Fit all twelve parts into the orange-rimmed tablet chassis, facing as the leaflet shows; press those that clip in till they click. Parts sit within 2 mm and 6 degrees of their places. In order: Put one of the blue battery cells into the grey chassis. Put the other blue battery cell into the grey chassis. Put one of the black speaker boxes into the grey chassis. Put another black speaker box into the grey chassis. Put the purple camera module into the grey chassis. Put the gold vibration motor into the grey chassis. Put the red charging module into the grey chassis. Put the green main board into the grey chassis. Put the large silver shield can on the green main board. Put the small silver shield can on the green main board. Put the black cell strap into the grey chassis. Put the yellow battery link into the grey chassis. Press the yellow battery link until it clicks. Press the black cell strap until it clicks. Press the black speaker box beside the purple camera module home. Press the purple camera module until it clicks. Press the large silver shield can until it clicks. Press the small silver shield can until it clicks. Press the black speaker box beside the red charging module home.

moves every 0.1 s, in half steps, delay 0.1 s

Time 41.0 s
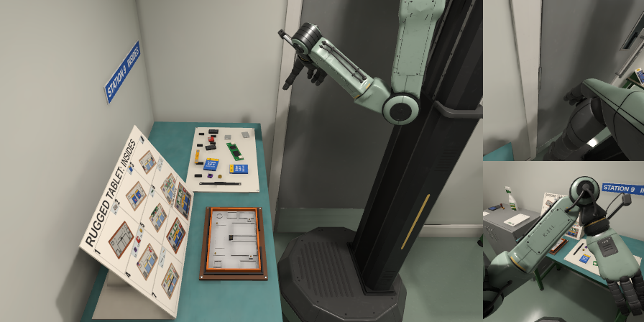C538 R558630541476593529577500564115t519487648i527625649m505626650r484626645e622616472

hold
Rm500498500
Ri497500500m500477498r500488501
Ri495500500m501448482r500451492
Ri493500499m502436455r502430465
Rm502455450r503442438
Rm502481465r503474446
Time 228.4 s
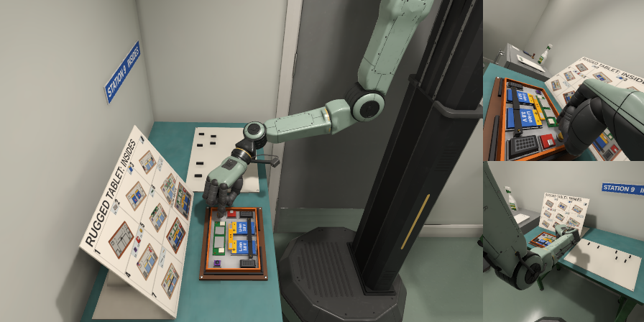C538 R490682423479588458444454431000t527552597i524556649m508552590r486548580e596617478

R497514520
R500514510
R500514502i499502501
R500514500
R500512500
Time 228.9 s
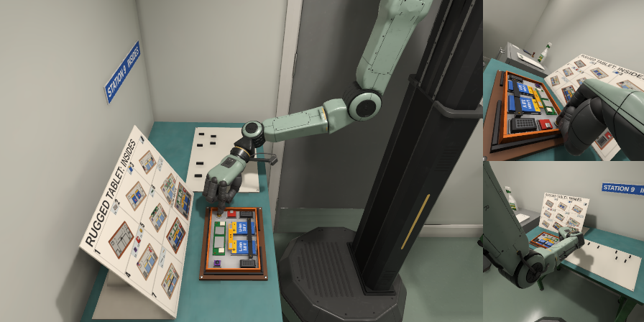C538 R489685428479589458444454431000t527552597i524556648m508552590r486548580e594617478

R500512500
R500514500
hold
R500514498
hold
hold
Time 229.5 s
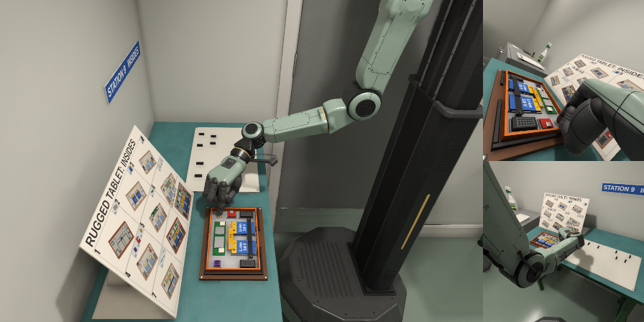C538 R489685428479588458444454431000t528552597i523557649m508552590r486548580e593617478

R500504498
R502494500
R508486500
R518482503
R532484507
R540494509
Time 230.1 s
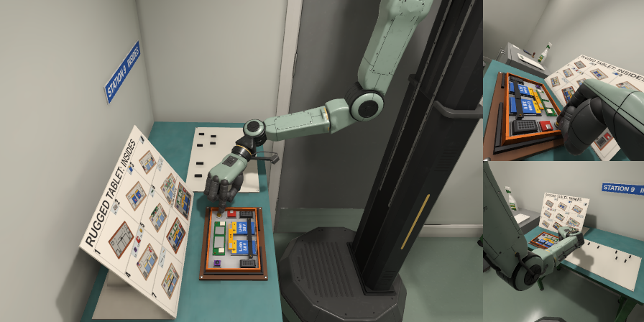C538 R491683428480589459444455431000t528552597i523557649m508552590r486548580e597617478

R534504507
R522510505
R510514502
R502516502
R498512502
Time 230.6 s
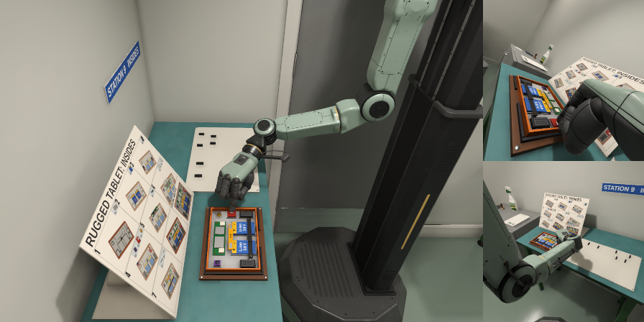C538 R499684430479589459444455431000t528552597i523557649m508552590r486548580e604618479

R500510500
R500514500
R500516500
hold
hold
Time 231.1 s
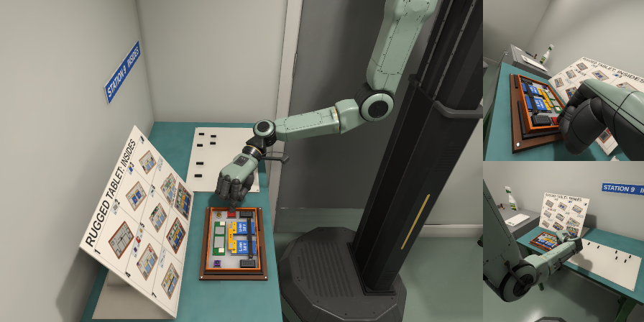C538 R499684430479588458444454431000t528553597i523558649m508552590r486548580e603618479

R500506498i500499500
R500496500
R500488498
R500484498
R508488498
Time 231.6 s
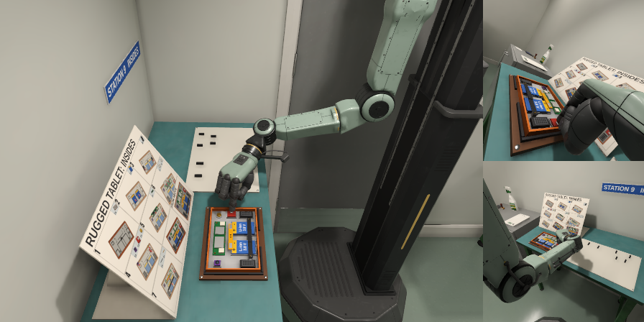C538 R499683430480589458444455431000t528553597i523557649m508552590r486548580e604618479

R516492499
R530496497
R540500495
R538506495
R530508495
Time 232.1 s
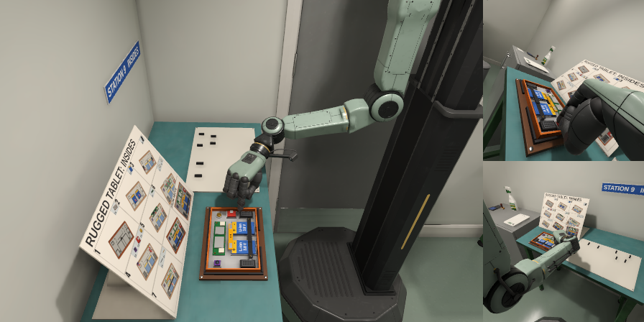C538 R506682429480589459444455431000t528553597i523557649m508552590r486548580e611618479

R520510497
R512512498
R504520500
R500526500
R500530500
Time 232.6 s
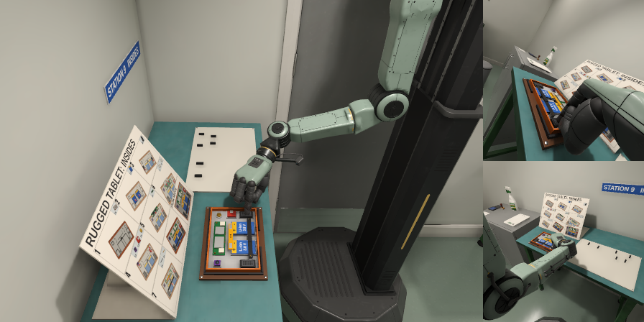C538 R510685428479588458444454431000t528553597i523557649m508552590r486548580e615617479

R500540500
R500548498
R498554496
R496556496
hold
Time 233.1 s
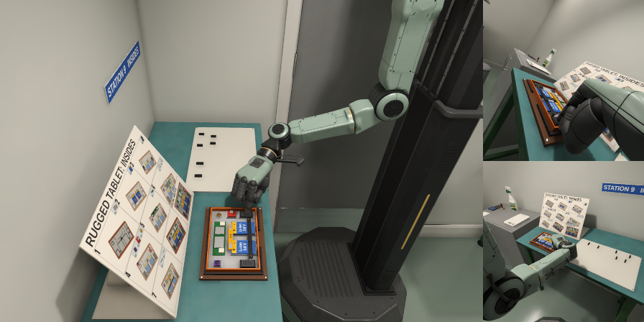C538 R510685429478587456445451432000t528553597i523559650m508552590r486548580e613617479

R496554494
Ri500497499
R496552494i501496499
R494540494
R494524492i501495498
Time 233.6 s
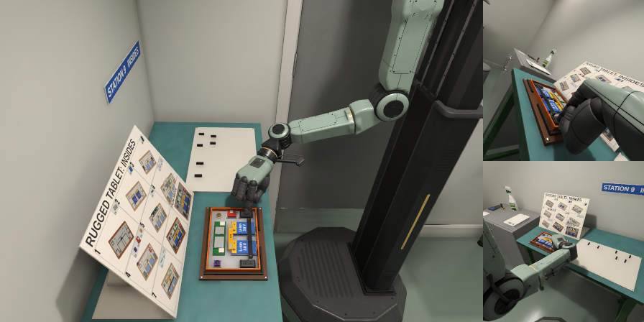C538 R510685429478587456445451432000t528553597i523560650m508552590r486548580e614617479

R496510492
R498496496i500497499
R500482500
R502470504502500498500
R502460512504502492500i500501500
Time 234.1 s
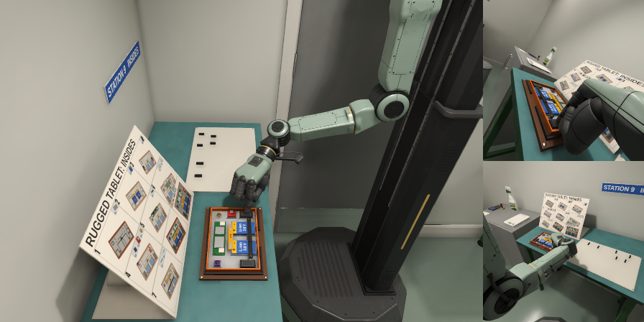C538 R510682429480589458444455431000t527552597i524555648m508552590r486548580e615618479

R499454520509506484500i500502501
R497452530511510476500
R497454538513510472500
R497462540513510474500
R499472540511510478500
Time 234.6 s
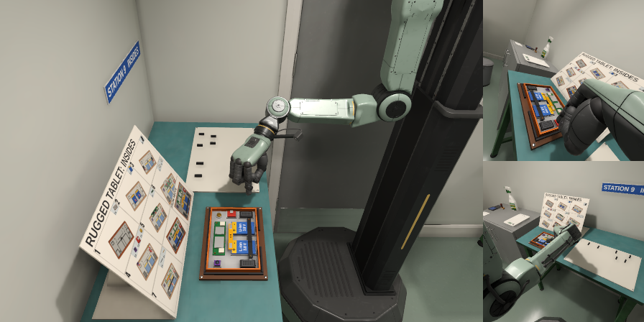C538 R510670437494594468432472432000t527552597i524557649m508552590r486548580e617617479

R499480532509506482500
R499486524506504488500
R499490518504502492500
R500494514502502494500
hold
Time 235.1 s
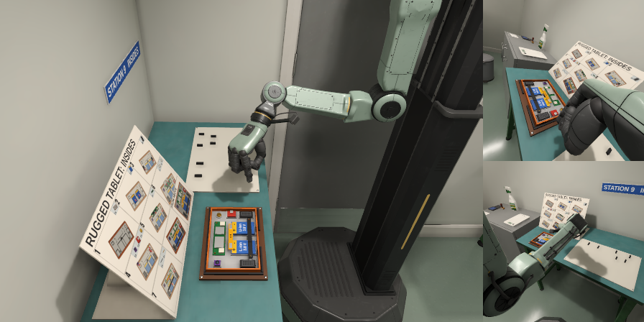C538 R511666444505596473426485434000t527552597i524557649m508552590r486548580e613617478

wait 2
R500500500
hold
Rt499501508i498511503m500500504r500500501
Rt497492533i498531506m499503524r500499515
Rt494465550i500551503m498527549r498510543
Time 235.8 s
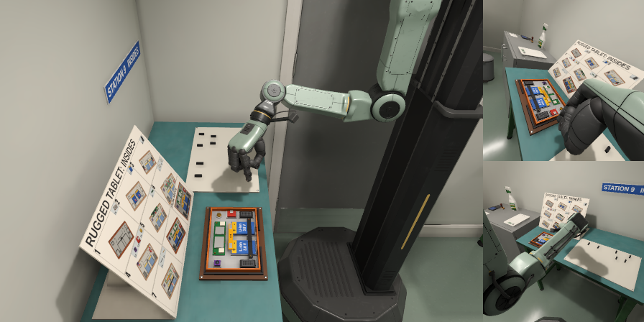C538 R511665445505596474426486435000t527553602i523563651m508552593r487548581e613618478

Rt493438539i503548499m498564551r497554562
Rt496449518i505539495m499561532r496574546
Rt498469501i504522495m500540510r499563518
Rt500488498m500519500r501529500
Rr501511498
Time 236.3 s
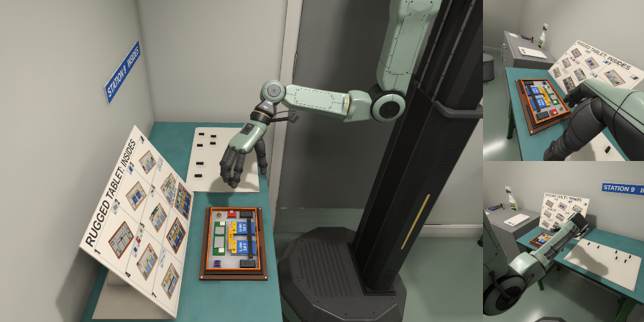C538 R511665445505596474426486435110t520491649i527621650m506619651r483620647e613618478

hold
hold
hold
hold
hold
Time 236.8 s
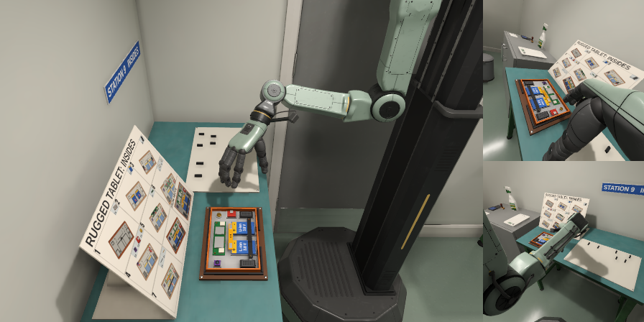C538 R511665445505596474426486435115t520487648i527621650m505626649r484627645e613618478

hold
hold
hold
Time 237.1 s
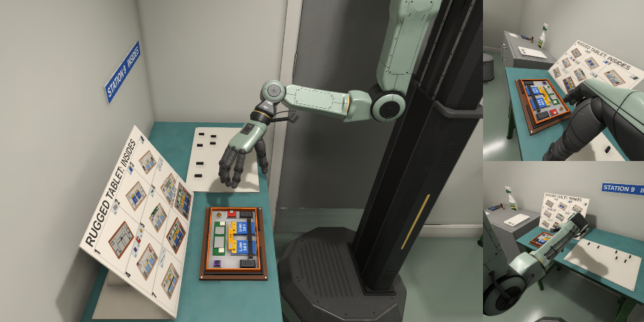C538 R511665445505596474426486435115t520487648i527621650m505626649r484627645e613618478

hold
hold
hold
hold
hold
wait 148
done
